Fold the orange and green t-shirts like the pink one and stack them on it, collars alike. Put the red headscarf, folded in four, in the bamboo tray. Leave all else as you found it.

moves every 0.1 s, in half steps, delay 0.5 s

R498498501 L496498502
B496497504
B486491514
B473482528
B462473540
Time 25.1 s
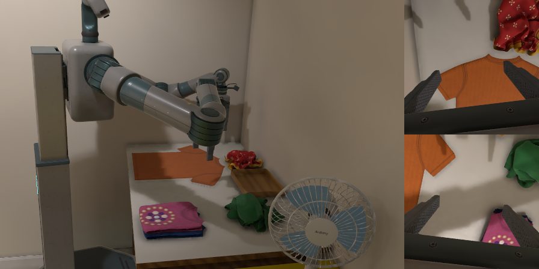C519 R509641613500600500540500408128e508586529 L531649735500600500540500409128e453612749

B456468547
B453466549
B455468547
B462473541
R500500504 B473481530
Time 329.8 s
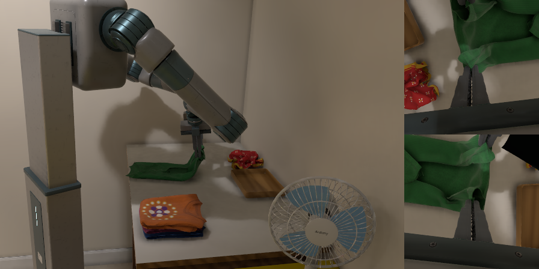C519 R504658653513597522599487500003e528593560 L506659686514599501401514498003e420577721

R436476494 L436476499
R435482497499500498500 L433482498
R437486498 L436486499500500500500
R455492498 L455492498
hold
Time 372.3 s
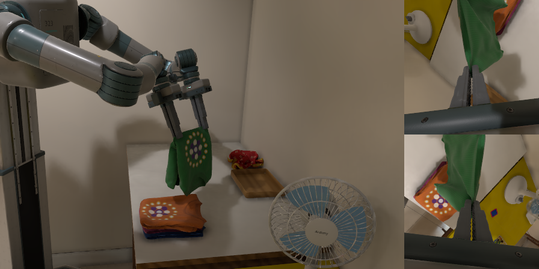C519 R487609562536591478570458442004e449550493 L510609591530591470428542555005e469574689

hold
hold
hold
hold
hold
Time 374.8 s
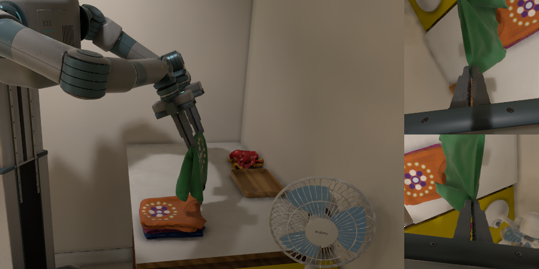C519 R501609544542591500590458487004e435539468 L506609580542590490410543511005e479577666

R521506488500472500500 L485506482498470501500e518478457
R514504492502480499500 L488504488e512484473
L493500494500490500500
R500498500 L496498500
hold
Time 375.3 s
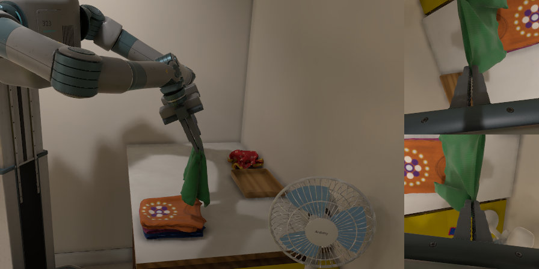C519 R507611541541591509590458508004e432538464 L503611577543590500410543490004e484572657

hold
hold
hold
L498498501
L499498503
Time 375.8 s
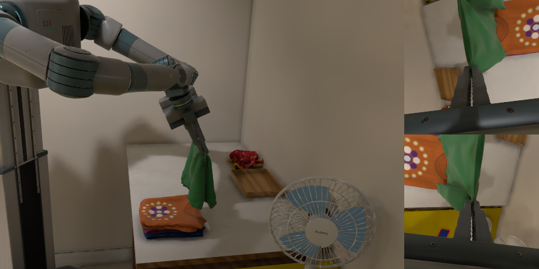C519 R509612539540590515589458518004e431538463 L501611575543590505412543479004e485570653

R496498502498498501500
L498498501
hold
hold
hold
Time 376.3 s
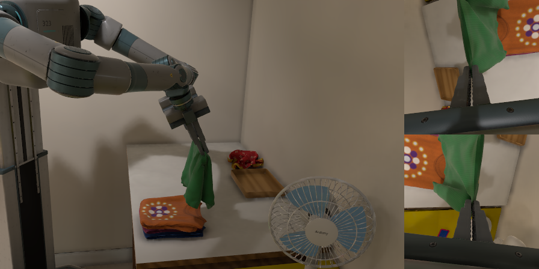C519 R510612539540590515589458518004e431538463 L502611575543590504412543479004e485570654

hold
L498498501
hold
hold
hold
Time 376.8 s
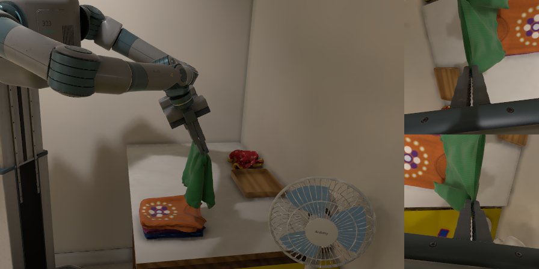C519 R510612539540591514589458519004e431537463 L502612575543590504412543479004e485570654

hold
hold
R499510503 L497510503e501496506
R500522504 L498520505e502494510
R499530507 L499530507e502492514
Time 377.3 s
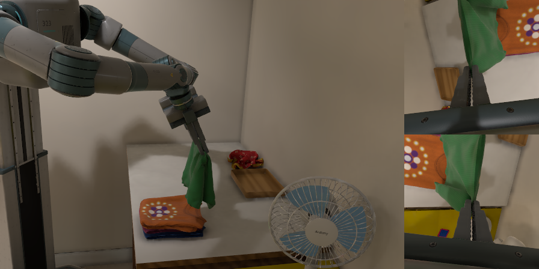C519 R510612539540591514589458519004e431537463 L502612575543590504412543479004e485570654

R499530507 L499532507e502492510
R498530505 L500530504e503492512
R495532504 L497530503e502494510
R494530501501500497500 L494528501e502494505
R491528500 L488530499e503496501
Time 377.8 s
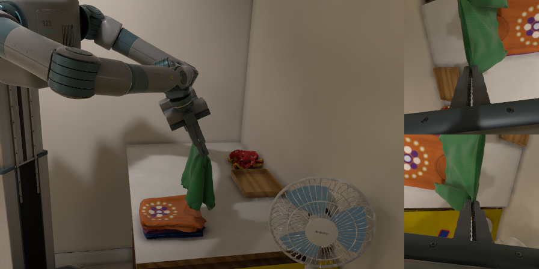C519 R510615540540591514589458519004e432539464 L502615576543590505412543480004e485569655

R484528499 L483530497
R479530497501500497500 L479530497499500498500
R473530495 L473528495
R470530492500500496500 L469530494500500496500
R468530493500500496500 L468530493
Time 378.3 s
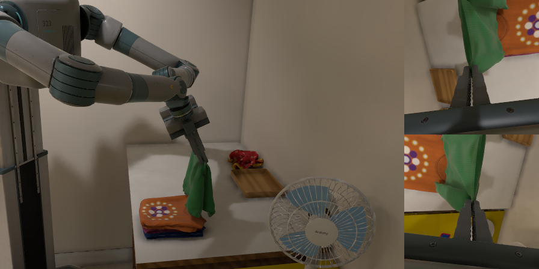C519 R509622541540590514589457518004e431544465 L502622577543590504412543479004e486568657

R467532495 L468530493502500495500
R469532494500500496500 L466532493
R466534493 L467534495500500496500
R466536493500500496500 L466536493
R462538493500500496500 L464538492500500496500
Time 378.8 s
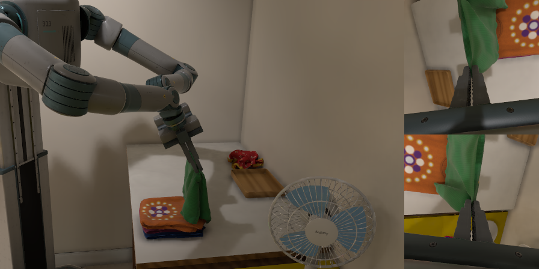C519 R504629539542589515588455518004e427549462 L496629575545589504413544479004e484572655

R462540493502500495500 L464538492
R461540491 L462540493502500495500
R462538493502500495500e473526488 L462538493
R462536493e473524488 L459536492500500496500
R462534493500500496500 L462534493500498496500
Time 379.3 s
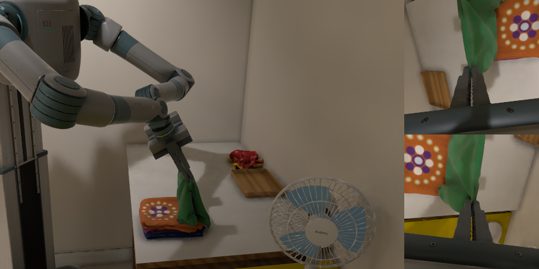C519 R497637538545588515586453518004e422556459 L490637574547588505414547480004e481579652

R462534493500500496500 L463534495500498496500
R464532492500500496500 L464534494500500496500
R464532494500500496500 L464532494500500496500e484520479
R463530495500500496500 L464530492500500496500
R463530495502500495500 L464530492500500496500
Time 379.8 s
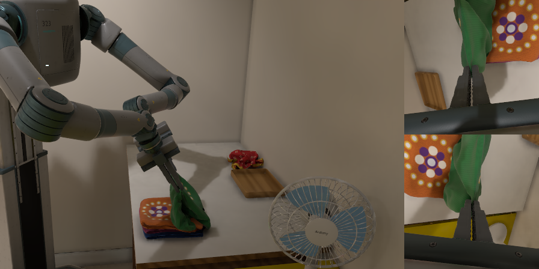C519 R489645536548586516585450517004e415562456 L482645572550586506416550480004e476585648

R464530492 L464528494502500495500
R466526493502500495500 L464526494
R474518496 L474518496
hold
hold
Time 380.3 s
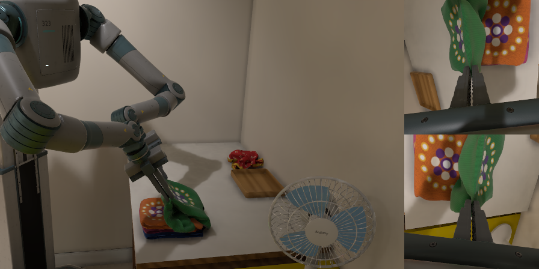C519 R482652535550585516583447517004e409568454 L475652570552585506417553480004e473590644

hold
hold
hold
hold
R499498503
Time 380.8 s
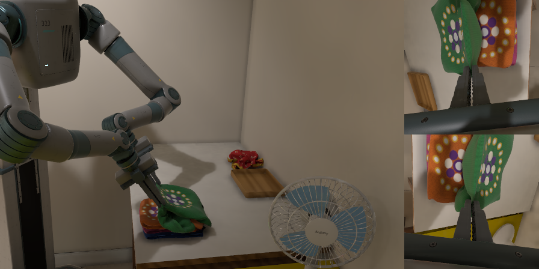C519 R477657533553583517582445516004e402572452 L469657569554584507418554481004e469594641

R501498502
hold
hold
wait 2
R506482504499500503500 L506482504
R514466507 L515466504499500503500
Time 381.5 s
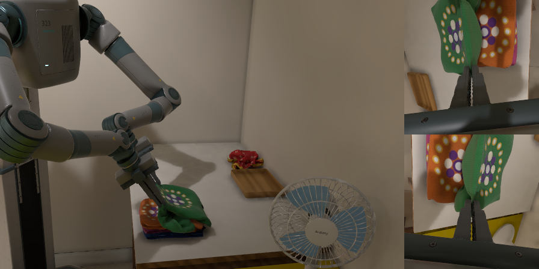C519 R477657534552583517582445516004e403572453 L470657569554584507418554481004e469594641

R524452509497500503500 L523452507
R526450508498500505500 L528450509500500504500
R530448508 L529450511499500503500
R532446507500500504500 L530448508499500503500
R533446509500498504500 L533446509499500503500
R533446509498498505500 L535446508500498504500e531460515
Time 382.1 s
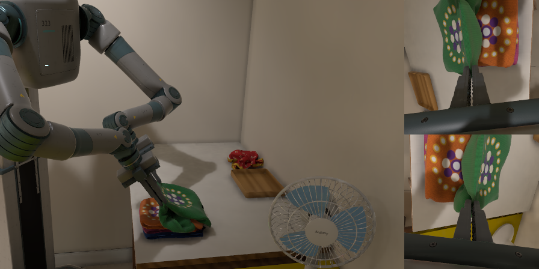C519 R479653534551584517583446516004e406570453 L471653569553584507418554480004e471592642

R537442509 L537444509500498504500
R540440510497500503500e543450513 L540440510500500504500e540440515
R543436511500500504500e544446515 L543436511500500504500e551418516
R545434512500500504500 L545434512498500505500e559396515
R549434511500500504500 L547434512e559386515
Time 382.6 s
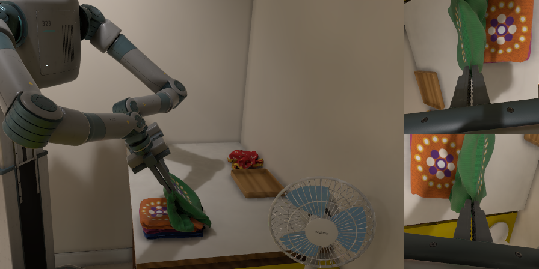C519 R485643535549586516584449517004e412563454 L477643571551586506417551480004e475587645

R550436513 L549436511498500505500e548396518
R549442511497500503500 L549442511
R547450512 L548452513500500504500
R547460512499500503500 L545460512500500504500
R545466512499500503500 L545466512
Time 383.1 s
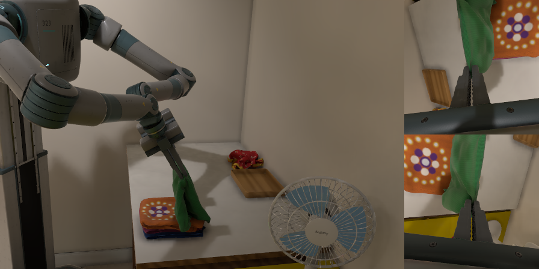C519 R496629538546588516586452518004e422550457 L488629573548587506415548480004e487568649

R543472511499500503500 L544472511499500503500
R543472511499500503500 L544474511
R542476510 L544476509498500501500
R542480510499500503500 L542480510499500503500
R542486510 L542486510499500503500
